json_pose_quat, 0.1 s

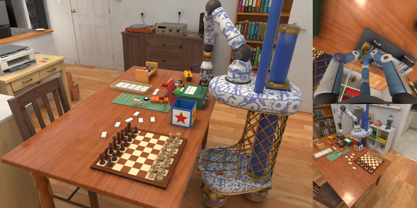R 299 -245 74, 1 6 -100, -3 -100 -6, 3, tips 0 -14 146, 7 5 145, -4 5 145. Base. Camera 59 1514 760, 30 -84 -46, -94 -34 0
{"arm": {"position": [0.299, -0.245, 0.074], "rotation": [0.031, -0.999, 0.014, -0.006], "gripper": 0.003, "thumb": [0.000, -0.014, 0.146], "index": [0.007, 0.005, 0.145], "middle": [-0.004, 0.005, 0.145]}, "base": [0.000, 0.000, 0.000]}

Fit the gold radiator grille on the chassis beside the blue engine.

{"arm": {"position": [0.299, -0.245, 0.073], "gripper": 0.000, "thumb": [0.000, -0.013, 0.146], "index": [0.006, 0.005, 0.145], "middle": [-0.003, 0.005, 0.145]}}
